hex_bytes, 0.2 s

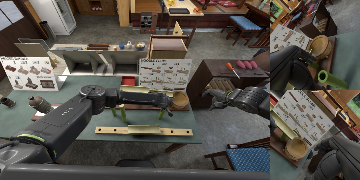R 377 479 285, 0 100 0, 2 0 100, 72, tips 13 -3 105, 18 81 106, 3 82 106, -11 82 102, -23 82 89. L 193 607 325, 0 100 1, -73 0 -69, 67, tips 12 0 105, 17 -79 107, 3 -79 105, -11 -79 103, -22 -76 91. Base. Camera 769, 0 80 60, 100 0 0

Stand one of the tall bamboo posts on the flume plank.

8008008008008008001B38008008008008008008008008008008008008008008008038068D98008008003DD8027E080180080080080182C7FE8018208007F7838803800800800
